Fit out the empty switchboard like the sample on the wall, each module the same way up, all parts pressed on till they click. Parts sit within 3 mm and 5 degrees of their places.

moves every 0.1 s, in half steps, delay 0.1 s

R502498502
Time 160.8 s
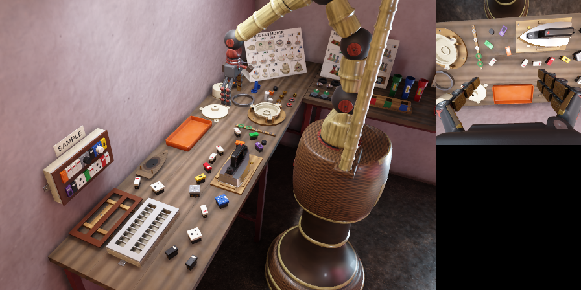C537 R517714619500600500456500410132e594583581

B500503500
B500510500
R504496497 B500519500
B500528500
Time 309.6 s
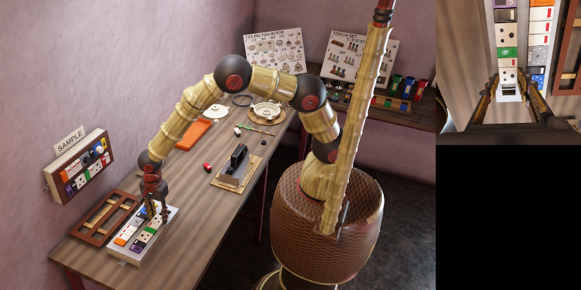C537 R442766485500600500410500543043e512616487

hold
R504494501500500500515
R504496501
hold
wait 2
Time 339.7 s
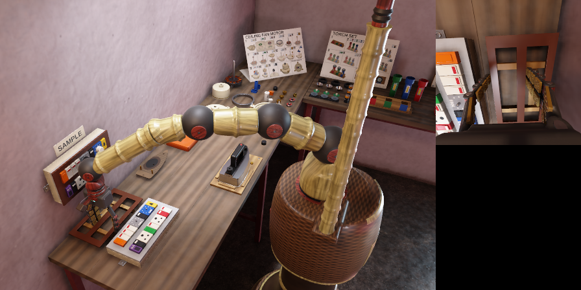C537 R392775484500600500410500544085e487657486

R517438494
R534436487
R556442474
R575454466
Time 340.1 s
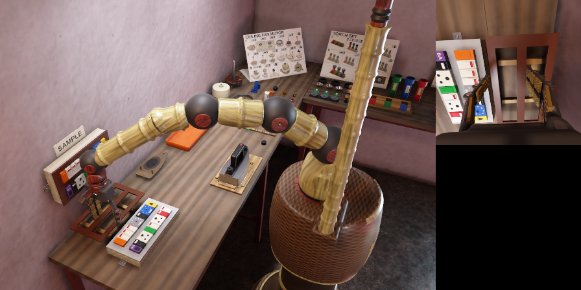C537 R396764482499600500410499544085e491646485

R589472457
R599486453
R601494455500500498500
R595494456
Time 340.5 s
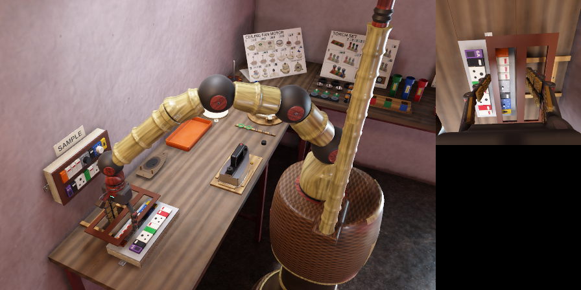C537 R416759472499600500410499544085e501629481

R582500463
R563504471
R540510484
R519510492500500500500
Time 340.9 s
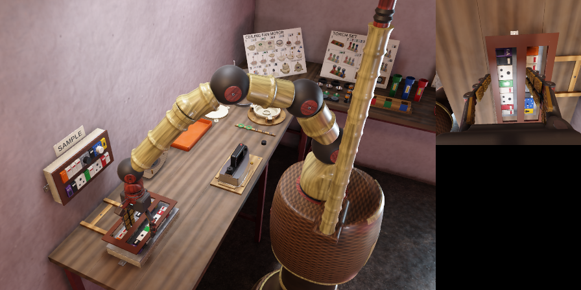C537 R431760465499600500410499544085e509620477

R508506498
hold
hold
hold
R502502502
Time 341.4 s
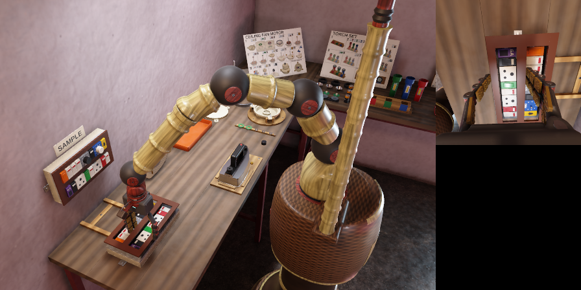C537 R432762464500600500410500544085e510620476

R500510502
R502514502
R502510502
R502506502
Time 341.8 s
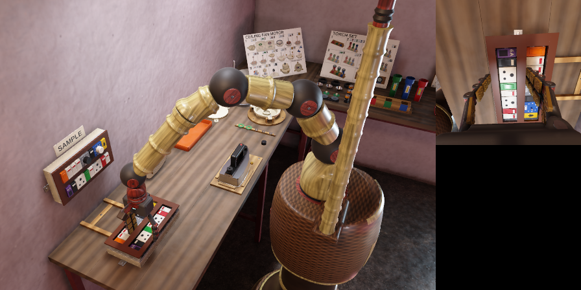C537 R432764465500600500410500544085e509621476

R502500502
R502500502
hold
hold
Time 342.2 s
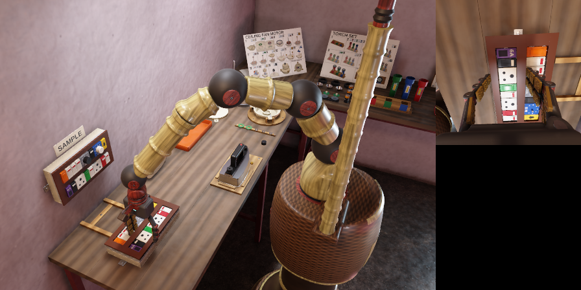C537 R432766465499600500410499544085e508622476

R502500502500500498510
hold
hold
hold
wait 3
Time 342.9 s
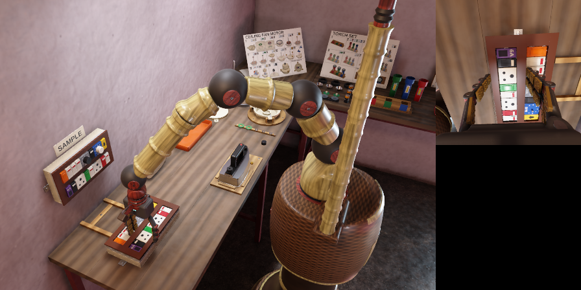C537 R432766465499600500410499544085e508622476

hold
hold
hold
R504492499
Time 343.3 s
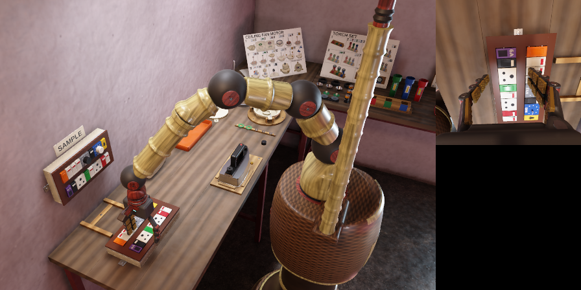C537 R432766465500600500410499544095e508622476

R504486499
R504480499500500502505
R504478501
R502484510500500500525
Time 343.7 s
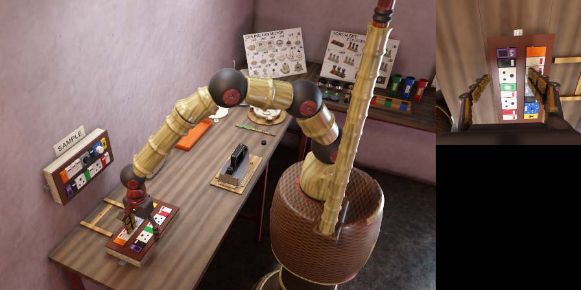C537 R432764464499600500410499544096e509621476

R498492521
R495496534
R495496544
R495496548
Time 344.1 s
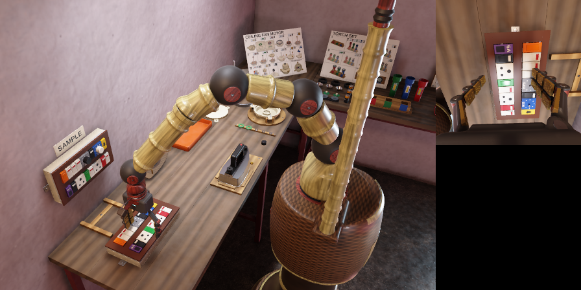C537 R431763468499600500410499544116e509620478

R497496544
R498498531
R499502516500500500500
R501508506
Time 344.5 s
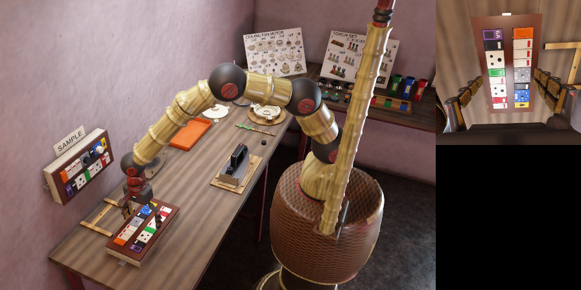C537 R430763477499600500410499544121e508621483

R502514502
R502516502500500500500
R502516502
R502514502
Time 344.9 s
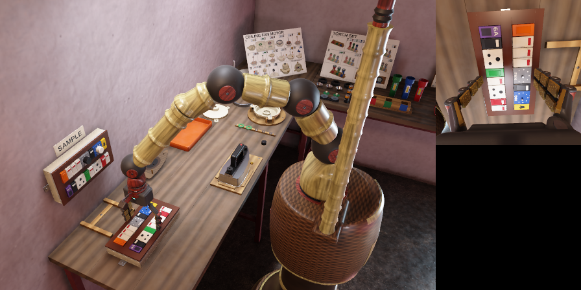C537 R430766478500600500410500544121e507623483

R502512502
R502508502
R504504501
R504504501
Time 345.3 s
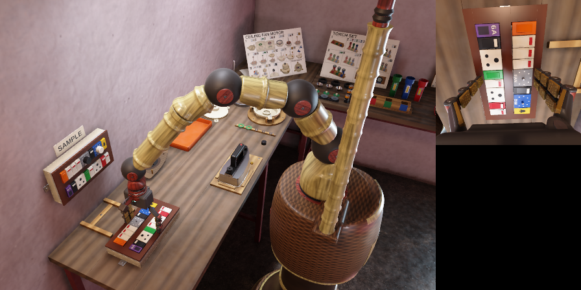C537 R430769478500600500410500544121e506625483

hold
hold
R504512501
R504518501
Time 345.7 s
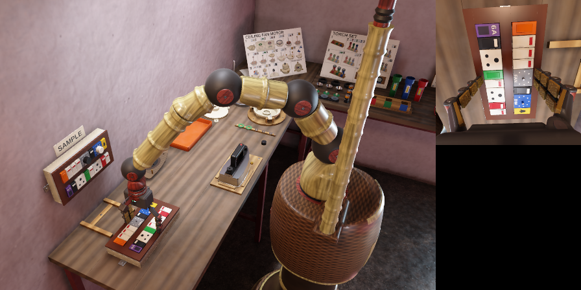C537 R430769478500600500410500544121e505625483

R504524501
R504530501
R504534501500500500496
R506538499
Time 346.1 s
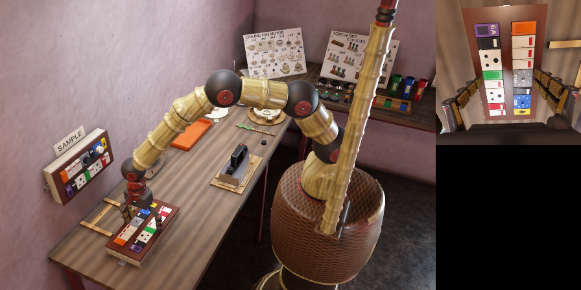C537 R429770478500600500410500544124e504627483

R506538499
R508540498
R508540498
hold
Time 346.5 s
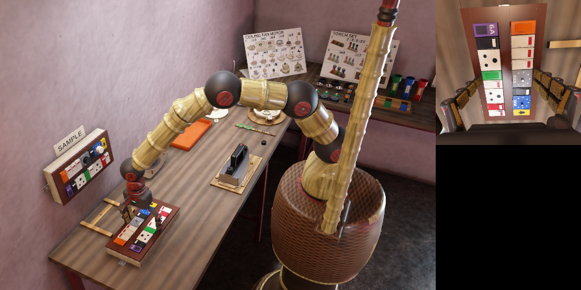C537 R429770478501600499410501544125e503628483

hold
hold
hold
R508524498503500504510
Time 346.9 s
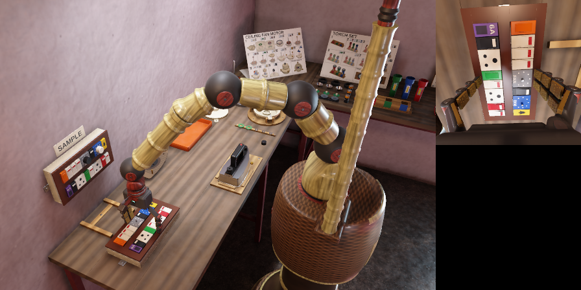C537 R429770478501600499410501544125e503628483

R508510498
R506498499
R506484499500500502503
R506464499
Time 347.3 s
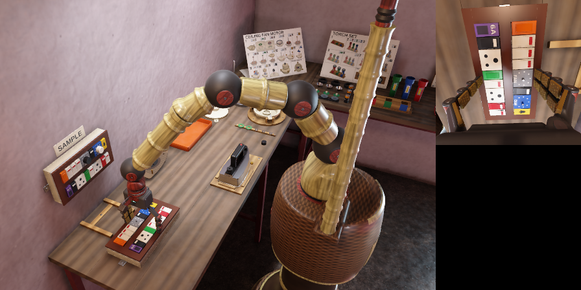C537 R429770478501600500410501544125e504627483

R508450500
R509456502
R504470501
R500484502
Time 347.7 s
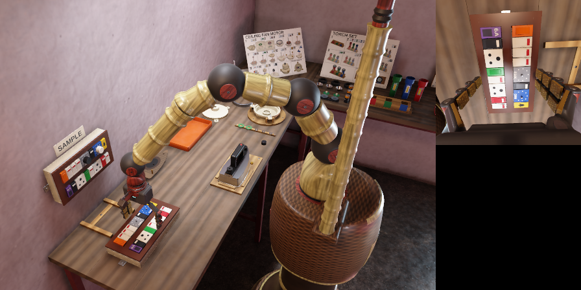C537 R430763478500600500410500544126e508621483

hold
hold
hold
R507476505
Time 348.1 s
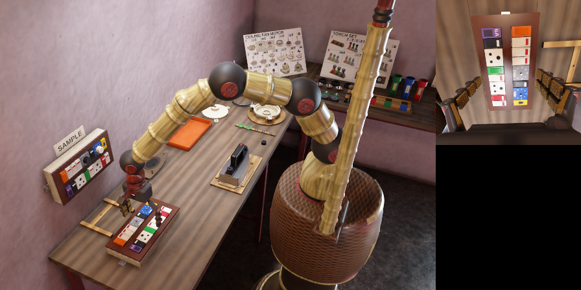C537 R430761478500600500410500544126e508620483

R515456513
R539444541
R567450570500500500460
R584458589500500500460
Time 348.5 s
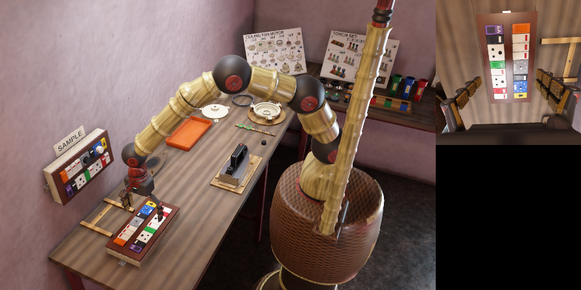C537 R433754482500600500410500544126e513614485

R589466594500500500460
R587470597
R589472596
R587470597502500498460
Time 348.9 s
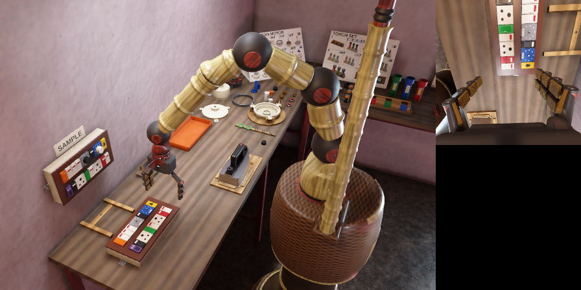C537 R451747501498600499410499544120e527602495

R589470596501500496460
R589470596502500498460
R589472598502500498460
R589472598502500498460
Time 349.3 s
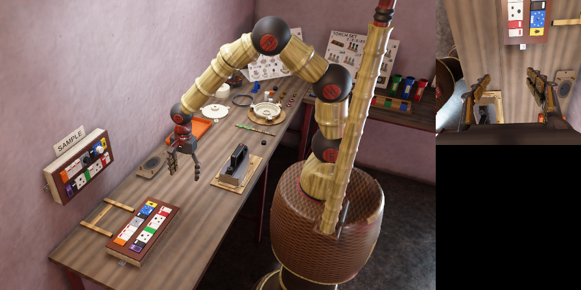C537 R469741522499600499410499544086e541594503

R589474598502500498461
R589478598
R589486598
R592492600
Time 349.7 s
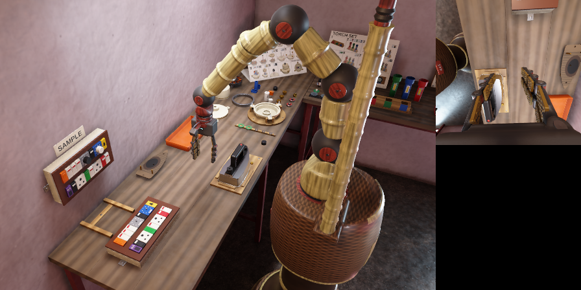C537 R488735543499600499410499544060e554589510

R590496600
R590498600
R592500600
R592498600
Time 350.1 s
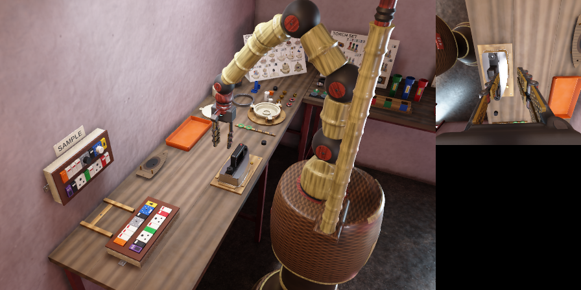C537 R507735564499600499410499544044e562588517

R590498600
R589498598504500497500
R589500598
R589506598
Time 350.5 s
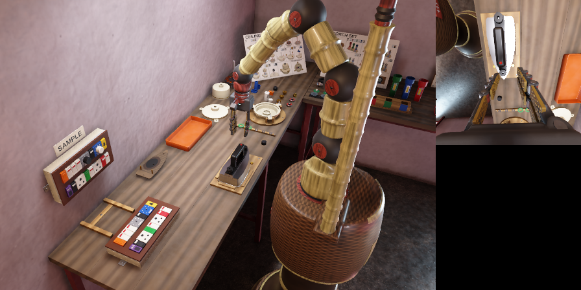C537 R526735585499600499410499544045e569589526

R587520597
R580544590
R572568581
R565584570
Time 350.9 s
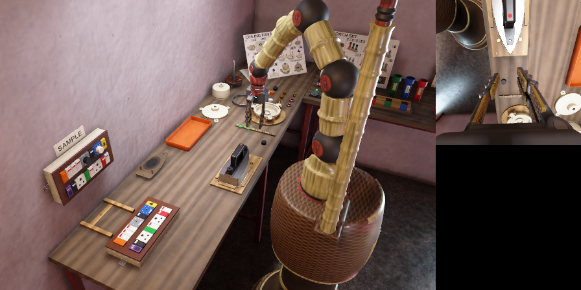C537 R546742607499600499410499544044e574596543

R558590564
R546584548
R533574534
R518552519
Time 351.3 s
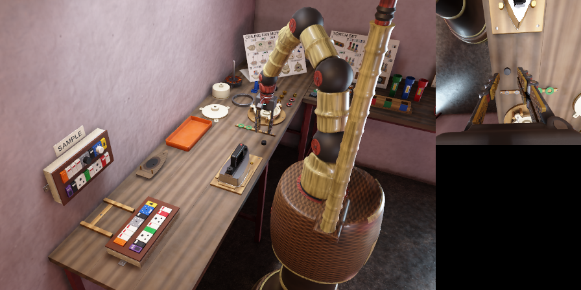C537 R557759619499600499410500544045e575606556

R505534505
R500514500
hold
hold
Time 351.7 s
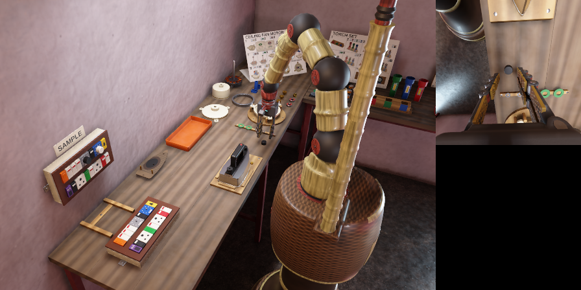C537 R559767621500600500410500544045e575612561

hold
hold
R499498496
R497498495
hold
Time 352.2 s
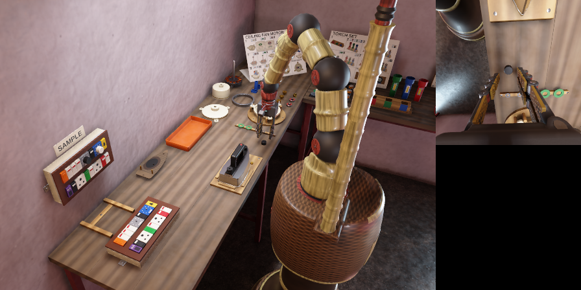C537 R559767621500600500410500544045e575612561

hold
hold
R499516494
R496532489
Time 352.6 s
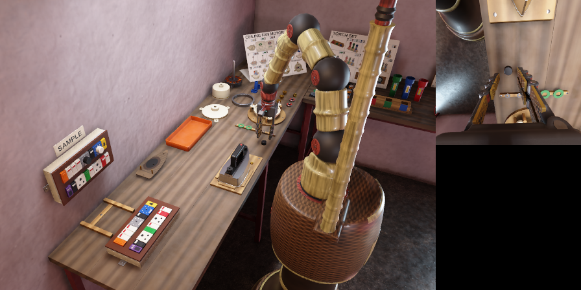C537 R558769621500600500410500544045e575613561

R496536489
R497526496500500500468
R500516498
R502506498
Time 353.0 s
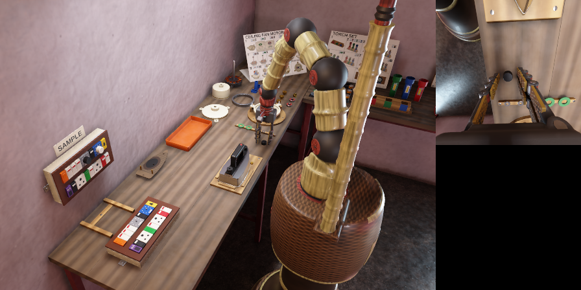C537 R558775620500600499410500544045e573617564

hold
hold
hold
hold
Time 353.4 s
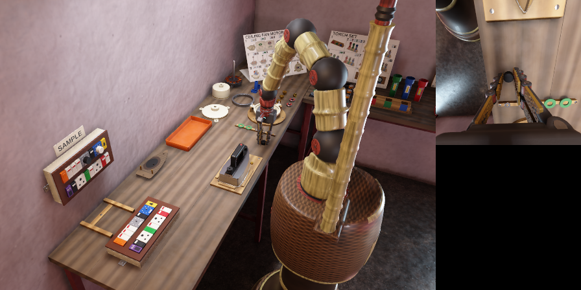C537 R558776620500600500410500544024e573617564

hold
hold
R497472495
R494442489
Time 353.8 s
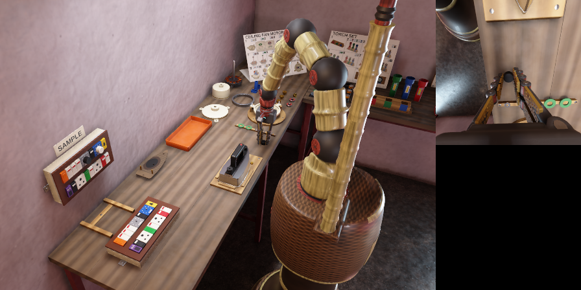C537 R558776619500600500410500544023e573617564

R478408474
R463390457
R452382446
R447386441
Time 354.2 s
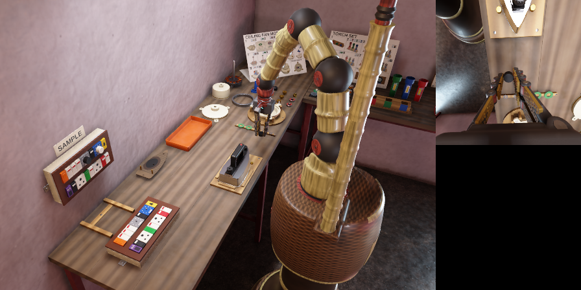C537 R552756614500600501410500544023e573605553

R442396436
R433408430
R422438416
R412466408
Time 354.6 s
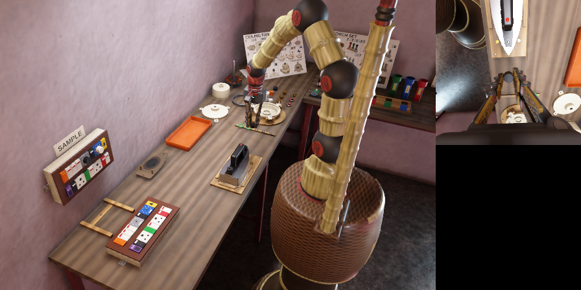C537 R538735600500600501410500544023e572592535

R407486403
R406496401
R406498399
R406498399
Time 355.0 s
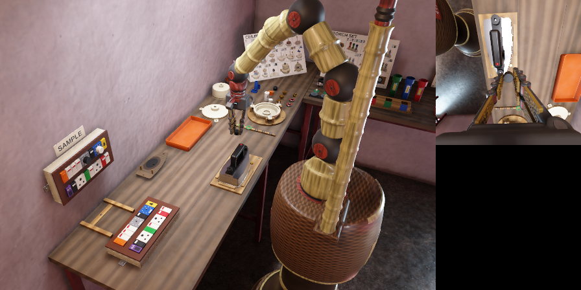C537 R518733579501600501410501544023e566588523

R406496401
R404498401
R404500401
R404502401
